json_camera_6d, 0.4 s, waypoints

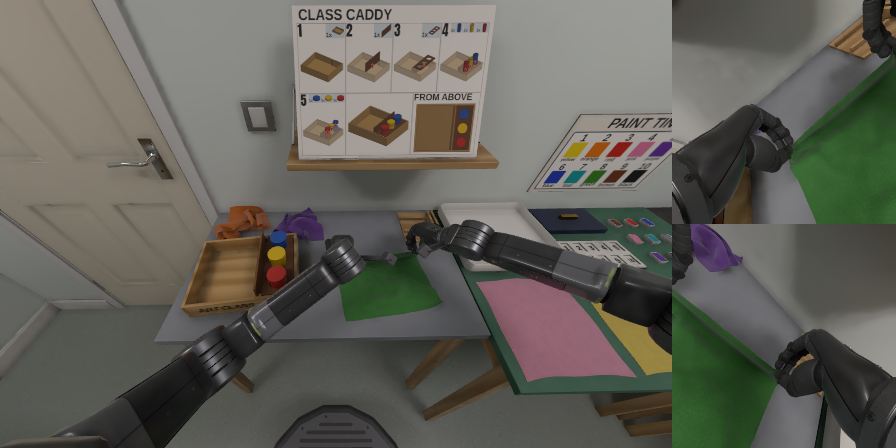R 241 78 721, -5 61 79, -32 -76 56, 0, tips 15 41 122, 23 56 124, 6 54 124, -10 43 56, -22 42 51. L 27 110 687, -1 61 79, 1 79 -61, 0, tips 16 -42 122, 23 -56 124, 6 -54 124, -11 -43 56, -22 -42 51. Base. Head 0 42. Camera 612, 0 -72 -70
{"right": {"position": [0.241, 0.078, 0.721], "rotation": [-0.946, 0.227, -0.230, -0.320, -0.761, 0.564], "gripper": 0.000, "thumb": [0.015, 0.041, 0.122], "index": [0.023, 0.056, 0.124], "middle": [0.006, 0.054, 0.124], "ring": [-0.010, 0.043, 0.056], "little": [-0.022, 0.042, 0.051]}, "left": {"position": [0.027, 0.110, 0.687], "rotation": [1.000, -0.006, 0.012, 0.012, 0.793, -0.610], "gripper": 0.000, "thumb": [0.016, -0.042, 0.122], "index": [0.023, -0.056, 0.124], "middle": [0.006, -0.054, 0.124], "ring": [-0.011, -0.043, 0.056], "little": [-0.022, -0.042, 0.051]}, "base": [0.000, 0.000, 0.000], "head": [-0.001, 0.732]}

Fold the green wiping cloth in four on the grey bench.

{"right": {"position": [0.245, 0.087, 0.696], "rotation": [-0.936, 0.249, -0.251, -0.345, -0.795, 0.499], "gripper": 0.000, "thumb": [0.016, 0.044, 0.121], "index": [0.023, 0.054, 0.123], "middle": [0.006, 0.053, 0.123], "ring": [-0.010, 0.042, 0.057], "little": [-0.021, 0.041, 0.051]}, "left": {"position": [0.033, 0.120, 0.663], "rotation": [1.000, 0.016, -0.010, -0.019, 0.835, -0.551], "gripper": 0.000, "thumb": [0.016, -0.045, 0.121], "index": [0.023, -0.054, 0.124], "middle": [0.006, -0.054, 0.124], "ring": [-0.011, -0.044, 0.055], "little": [-0.021, -0.041, 0.051]}, "base": [0.000, 0.000, 0.000], "head": [0.000, 0.732]}
